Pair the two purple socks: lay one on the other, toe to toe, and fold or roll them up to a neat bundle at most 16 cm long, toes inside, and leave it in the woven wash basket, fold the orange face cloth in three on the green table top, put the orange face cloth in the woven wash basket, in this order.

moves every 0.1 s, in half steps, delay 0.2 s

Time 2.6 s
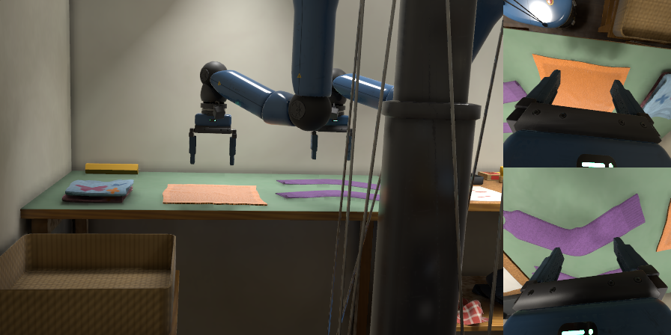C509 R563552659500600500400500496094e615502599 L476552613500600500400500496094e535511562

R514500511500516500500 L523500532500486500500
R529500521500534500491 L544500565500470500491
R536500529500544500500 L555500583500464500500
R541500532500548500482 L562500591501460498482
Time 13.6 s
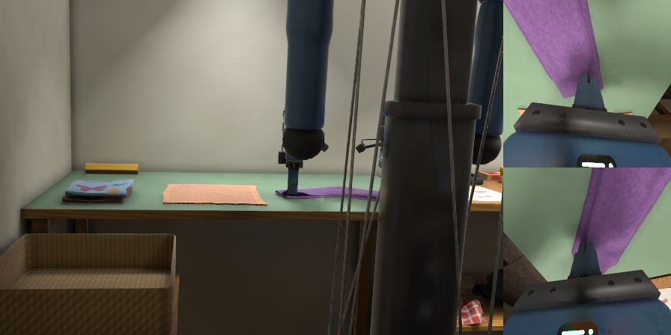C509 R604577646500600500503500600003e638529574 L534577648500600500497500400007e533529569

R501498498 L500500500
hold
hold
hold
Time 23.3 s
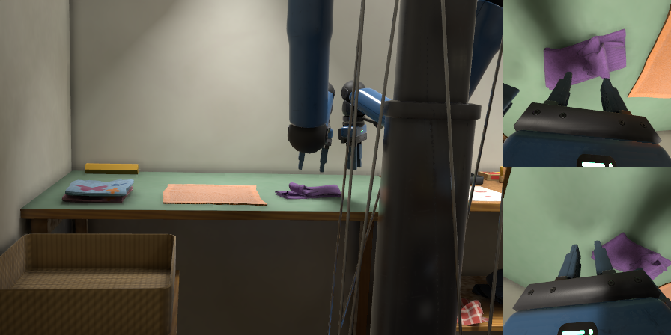C509 R586560672507600504452507413028e621521603 L551561663491599505400491504054e538526586

R601504535495456506500 L551530525
R587504530496462505500 L540530520498500499500
R550502517499478502500 L523518509
R515498506
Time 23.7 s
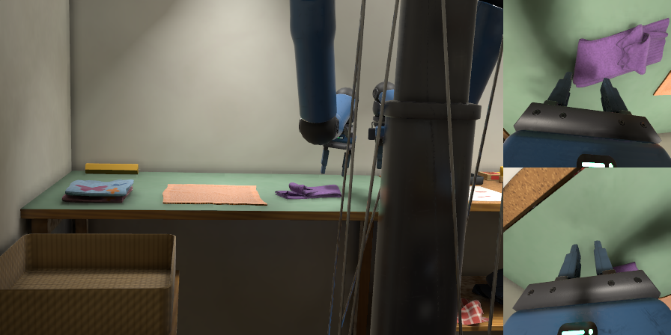C509 R609560680501600501482501402028e630521605 L568566670489599500401489503054e545522597

hold
L497498500500500500500
R498500499
L500500500
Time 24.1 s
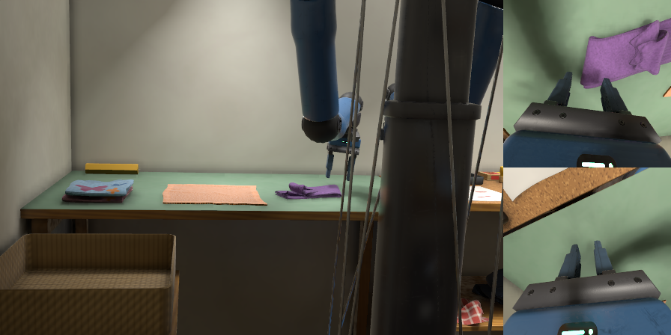C509 R616560683500600500492500400028e632521607 L571569671490599500401490503054e547522598

L501506498
L497532498
L494558495
L495552496
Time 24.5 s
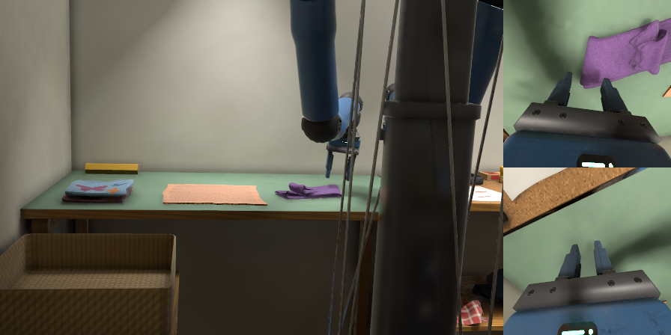C509 R615560682500600500492500400028e632521606 L571569671489599500401489503054e547521598

L498530499500500500488
L497512500
L493504500500500500474
L487504501
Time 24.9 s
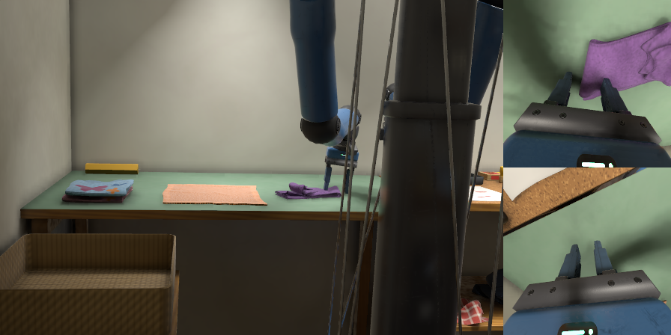C509 R615560682500600500492500400028e632521606 L570579671489599500401489503054e546522597

L486504499500502500460
L488504499
L488506499501500498490
L488506499501500498492
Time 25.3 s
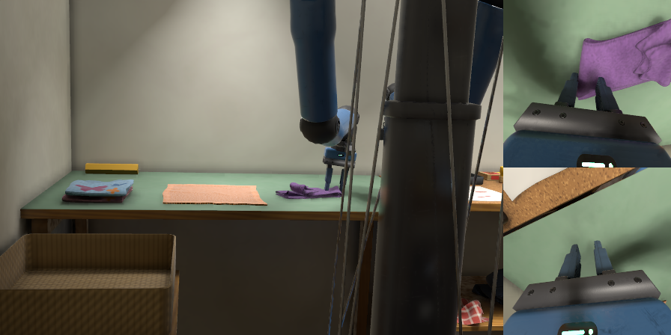C509 R615560682500600500492500400028e632521606 L568579671489599500401489504028e545522597

L487506498498500499492
L491508498497500500492
L494506498499500502491
L497506498500500500491
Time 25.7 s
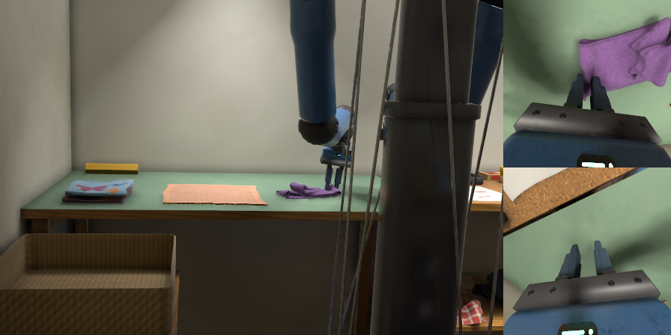C509 R616560682500600500492500400028e632521606 L566579671490599501401490504018e544523596

hold
L498508499498500499495
L497508498498500499495
hold
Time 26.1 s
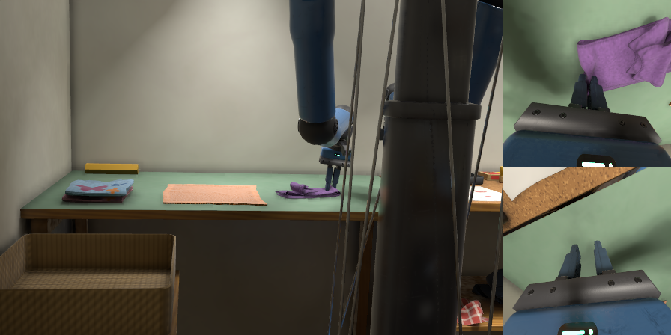C509 R615560682500600500492500400028e632521606 L565579671489599501401489504009e544523596

L500508497
hold
hold
L495490496504492495500
L490470493509482492500
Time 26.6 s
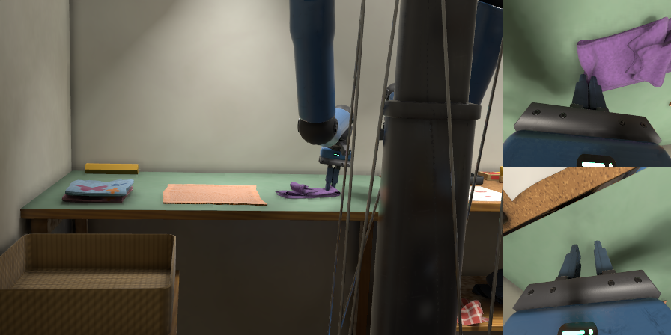C509 R615560682500600500492500400028e632521606 L565579671490599501401490504007e544523596

L484458491512476487500
L477454488513472485500
L470456483513472485500
L464462481512472484500
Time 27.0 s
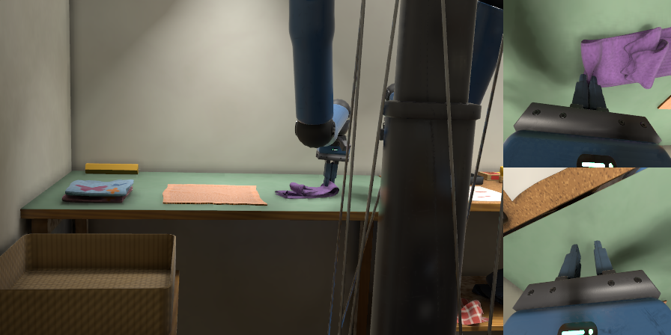C509 R615561683500600500492500400028e632521606 L563573670495600506400496492007e541525591

L460470480510472483500
L457476478510472483500
L453484476510474483500
L451490476509474482500
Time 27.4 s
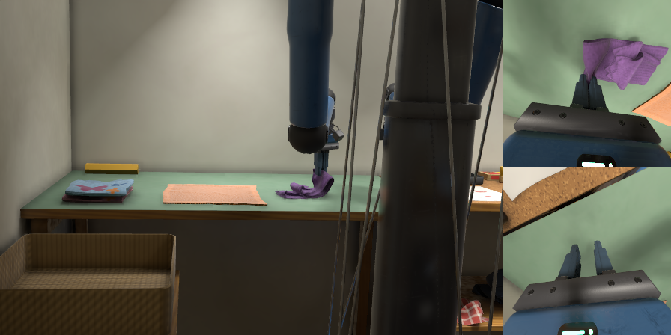C509 R615560682500600500492500400028e632521606 L556565666506599515405510471007e536527582

L452496474507472480500
L452504474507472480500
L453512476507474480500
L455518477507474480500
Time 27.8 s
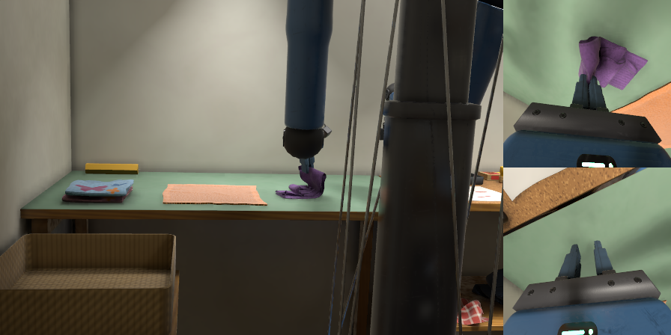C509 R615560682500600500492500400028e632521606 L545562661516596524415525453007e533529570

L458526479507474478500
L464534481505476476500
L473536485504478481500
L483534493503482485519
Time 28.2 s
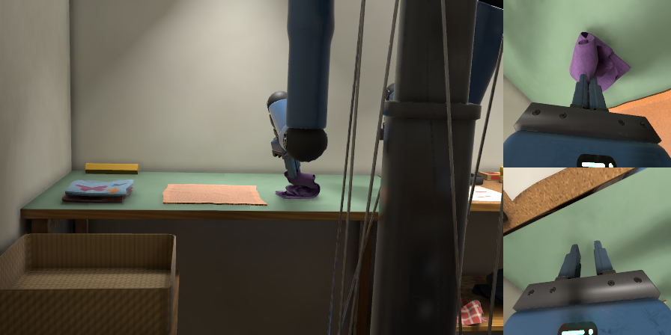C509 R615560682500600500492500400028e632521606 L535566656525591533431541440007e533529559

L491522496502490491500
hold
L500500500500498500500
hold
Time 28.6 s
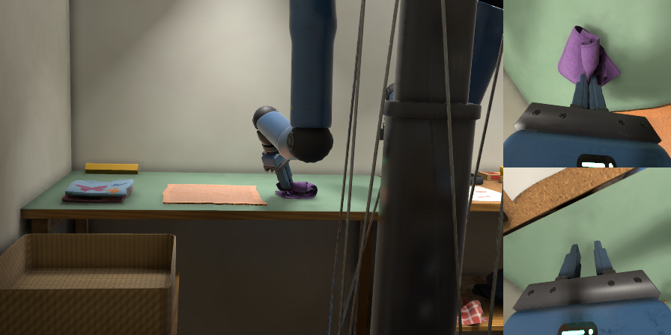C509 R615560682500600500492500400028e632521606 L531573654532587539445550433006e535529555

hold
hold
hold
L484482481
L473464465500502503500
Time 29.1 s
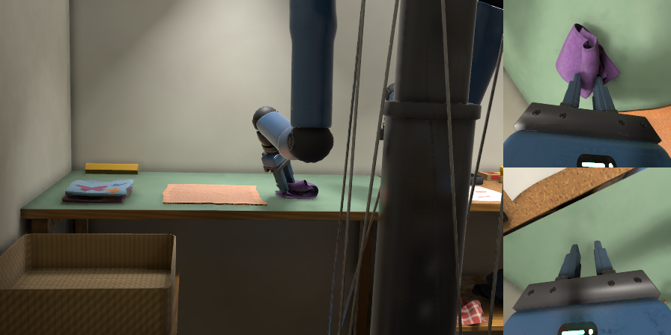C509 R615560682500600500492500400028e632521606 L531573654531587539446550433025e536529555

L480458473497508518500
L494460491492512531507
L506466505490514537500
L513470512489516539520
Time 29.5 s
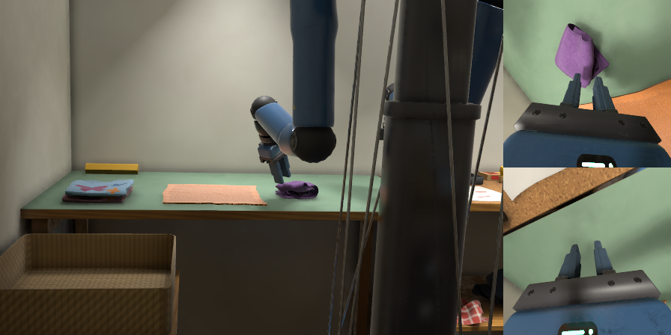C509 R615560682500600500492500400028e632521607 L527566649525590536439544434025e537528552

L524482515488516540500
L530492517487516538514
L535502516485518537500
L538508516484518535513
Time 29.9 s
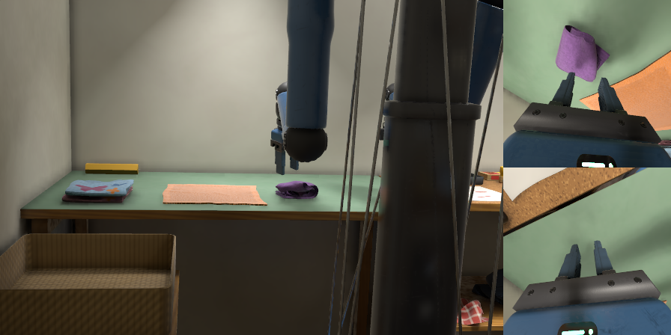C509 R615560682500600500492500400028e632521606 L531561651500596527422517440052e533529558

L541510518483516537500
L540510520483516537504
L537508517483514530500
L530506513485512524500
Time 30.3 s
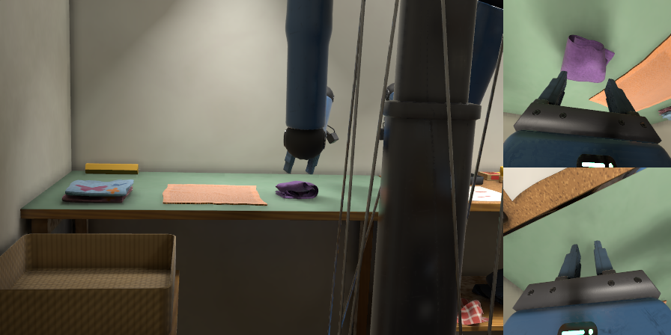C509 R615560682500600500492500400028e632521606 L539562655475596516414486450076e534529570

L517504507492508514500
hold
L500500497500500500500
hold
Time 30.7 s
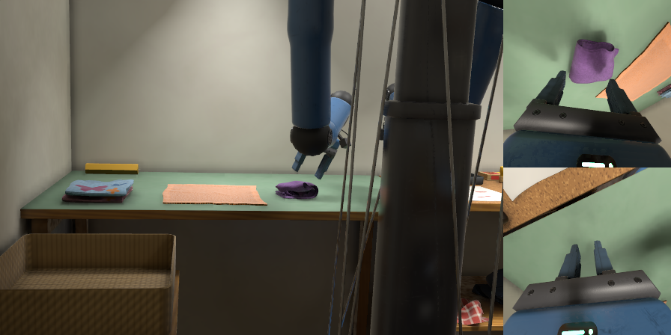C509 R615560682500600500492500400028e632521606 L545563658462592510414469459076e538528579

L501502498
L501516496500510500500
R500500500 L503532490500518500500
L503548490500516500500
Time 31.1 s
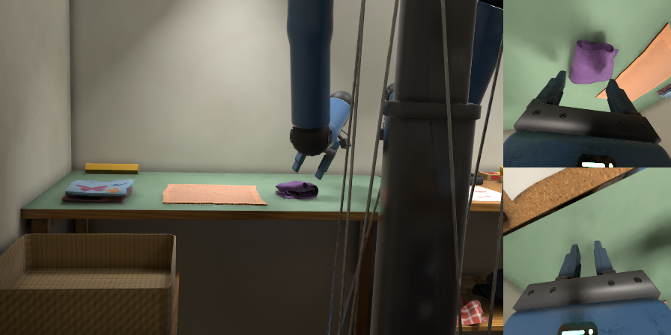C509 R615560682500600500492500400028e632521606 L545564657462592511414469459076e538528579

L502556494500510500500
L501544498
L500524500501502498481
L498510499
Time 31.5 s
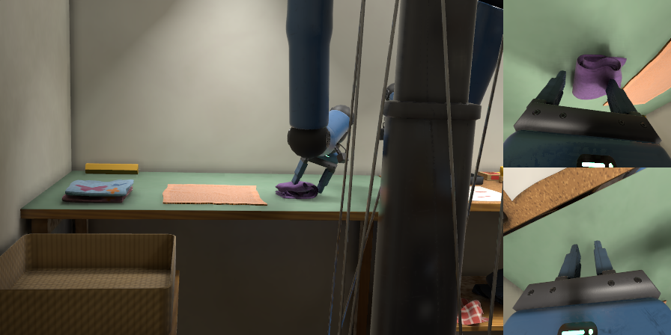C509 R615560682500600500492500400028e632521606 L545575655463592514411468468076e537529574

L494508498500500500463
L491508496
L486508495498500503460
L486504495498500503460
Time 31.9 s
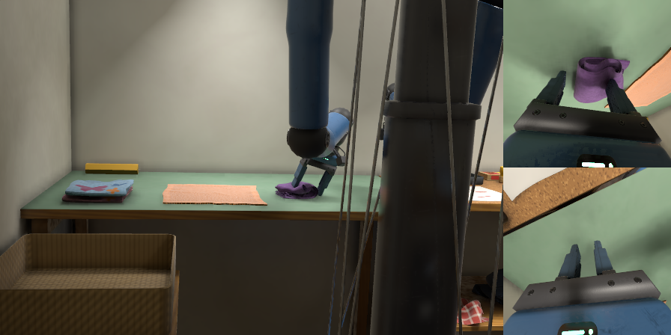C509 R615560682500600500492500400028e632521606 L545576655464592515410470469068e536529573

L490500497499500502490
L491500496500500500490
L491504496500500500490
L494506498500500500490
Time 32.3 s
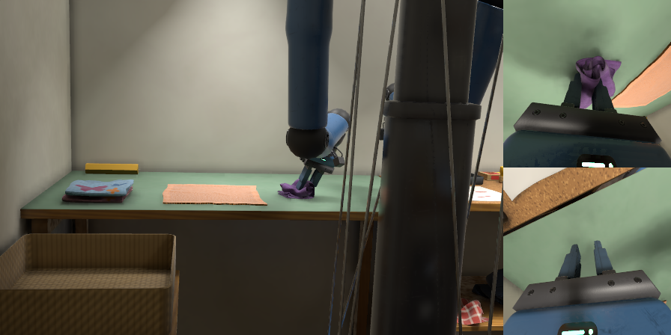C509 R615560682500600500492500400028e632521606 L543576655463592515410469469023e536529572

L496506499498500499490
L498506499498500499491
L500506500500500500491
L500506500500500500492
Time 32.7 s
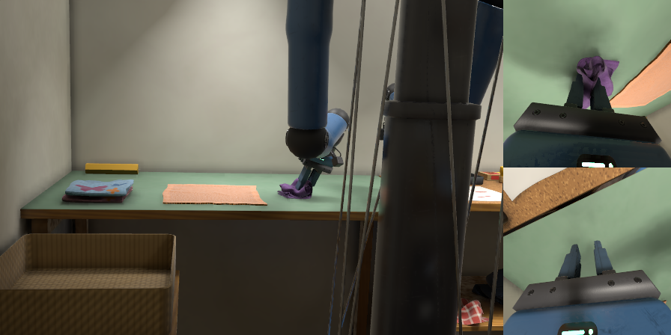C509 R615560682500600500492500400028e632521606 L542576654463592515410469469016e535529571

L498506499498500499492
L498506499498498499492
L500506500
hold
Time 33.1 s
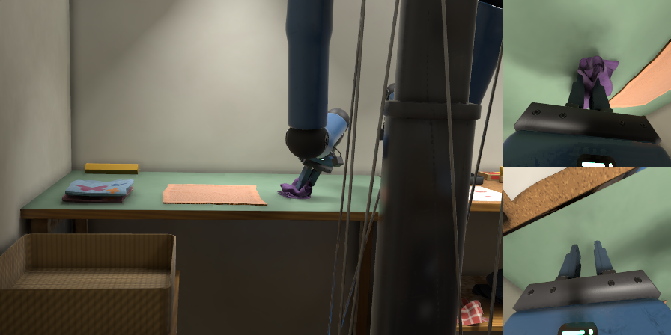C509 R615560682500600500492500400028e632521606 L542576654463592515410468469015e535529571

hold
hold
L491482496498500493500
L479456492495498486500
L467434483495496479500
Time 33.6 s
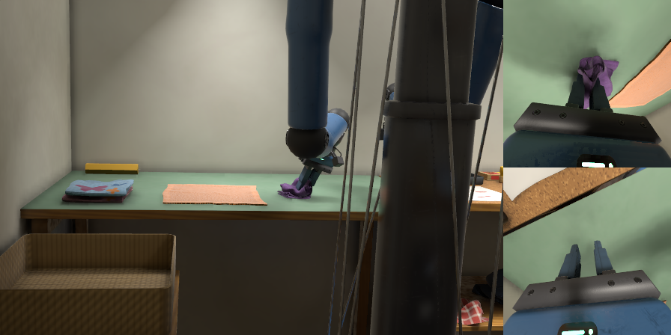C509 R615560682500600500492500400028e632521606 L541575654463592514410469469015e535529572

L460418473499496477500
L455416460508498476500
L454422451515498476500
L456432448519500481500
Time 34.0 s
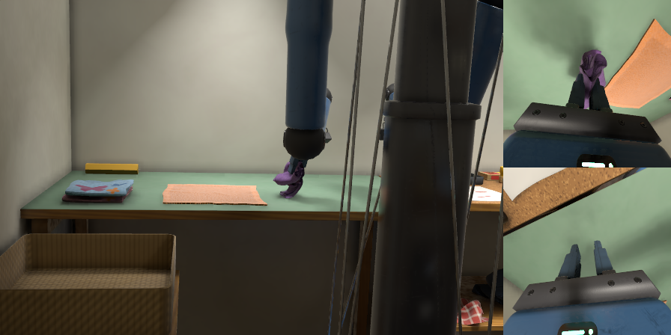C509 R615560683500600500492500400028e632521607 L534560650478597513407483467015e534529569

L462446454517500487500
L477468473
L493490492
hold
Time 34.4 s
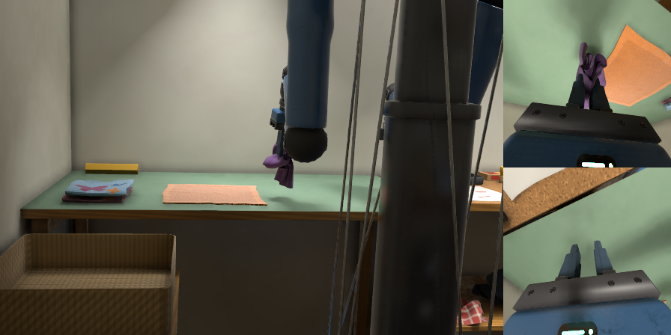C509 R615560682500600500492500400028e632521606 L525547639490596525406499466014e533529556

hold
L500500500501500498500
hold
hold
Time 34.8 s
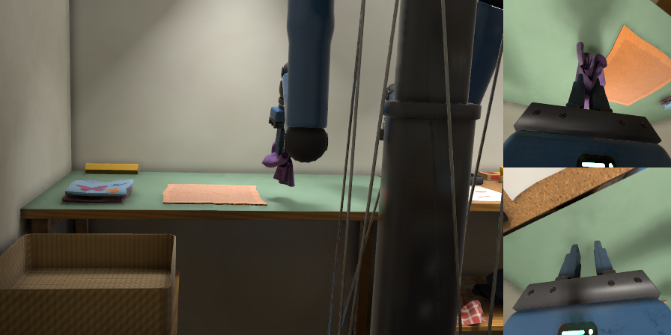C509 R615560683500600500492500400028e632521606 L525547639490597524406499466014e533529555

hold
hold
hold
hold
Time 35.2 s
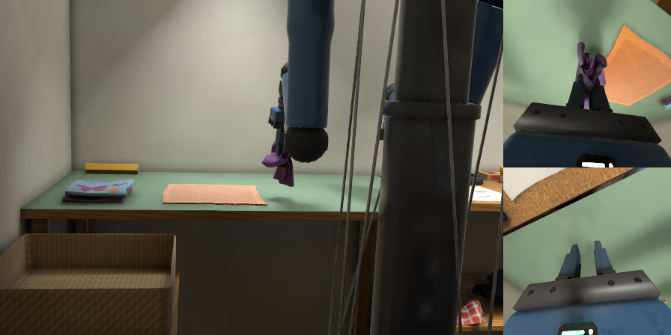C509 R615560682500600500492500400028e632521606 L525547639491596525406499466014e533529555

hold
hold
B501505507
B504513521
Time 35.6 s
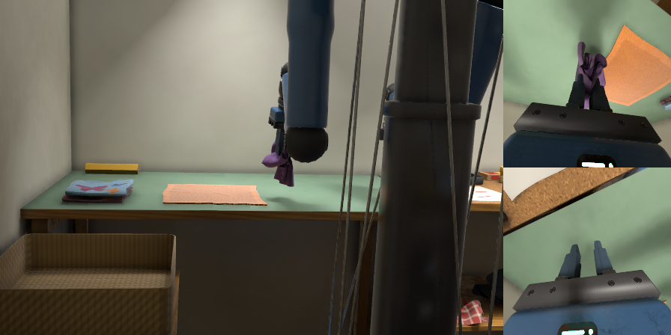C509 R615560682500600500492500400028e632521606 L525547639491596525406499466014e533529555

B508523538
B511531552
B512538561
B512540565
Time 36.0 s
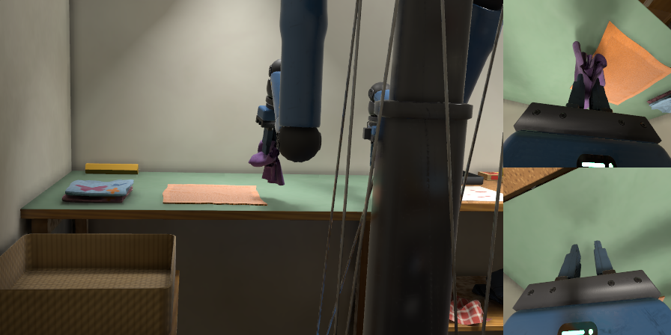C509 R598560686499600500500500400028e623521610 L512546635488596524409499459014e527529553

B512538563
B511533556
B508526544
B505517530
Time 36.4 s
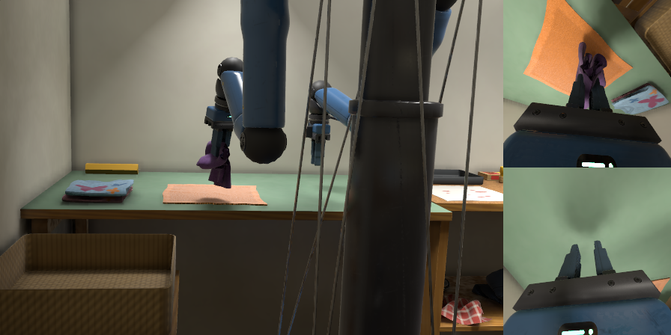C509 R551561690500600500519500402028e593521620 L476547623485597521418500442014e510529545

B502507514
hold
hold
hold
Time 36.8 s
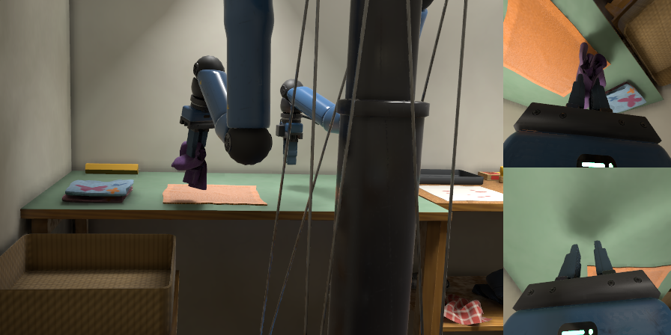C509 R534560688501600500527500404028e577521623 L464547616483597520423500436014e502529540

L499500498500498500500
L494500499
hold
hold
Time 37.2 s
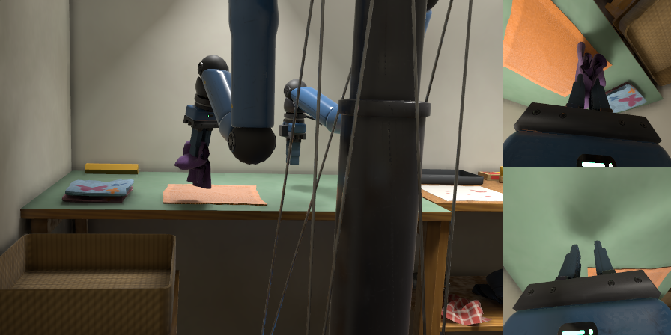C509 R536560688500600500527500404028e578521623 L466546616483596520423499436014e502529540

hold
hold
hold
hold
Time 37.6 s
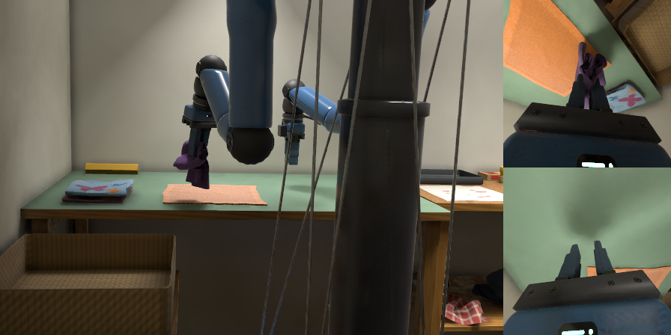C509 R535560688500600500527500404028e577521623 L465546616483596520423499436014e502529540

hold
L476500475497504502500
L453502447495508503500
L438502431493510504500
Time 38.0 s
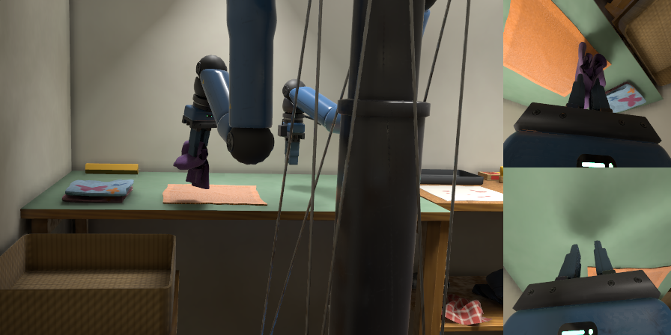C509 R535560688500600500527500404028e577521623 L465546616483596520423499436014e502529540

L432502425492512506500
L427502426489514505500
L425504427489514505500
L424504428490514507500
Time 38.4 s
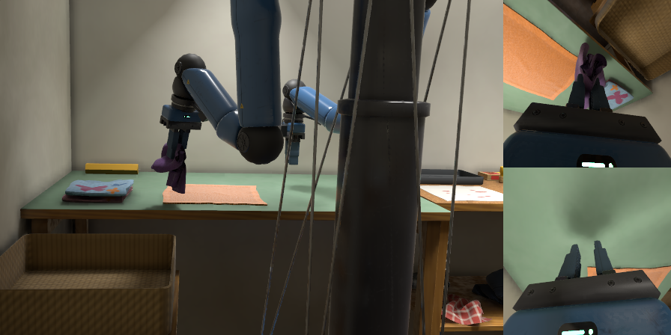C509 R535560688500600500527500404028e577521623 L449547599482597516416493445014e508528539

L425502427490512507500
L429502422489514505500
L434502419489514505500
L432502418487514506500
